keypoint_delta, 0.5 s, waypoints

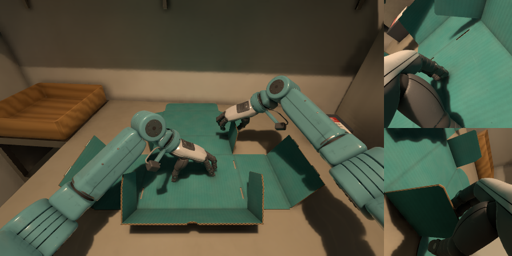R 145 383 545, 0 88 47, -100 -2 3, 42, tips 15 18 125, 21 75 126, 4 75 125. L 6 437 365, 3 100 2, -98 3 -21, 96, tips 15 14 122, 22 -105 125, 4 -110 125. Base. Head 0 36. Camera 451, 0 58 81, 100 0 0

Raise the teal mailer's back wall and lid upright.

R500501502483500499515501498t500509500i500490500m500493500 L496517501504496497486502494t500492502i500499499m501522503 B500500500 E500501
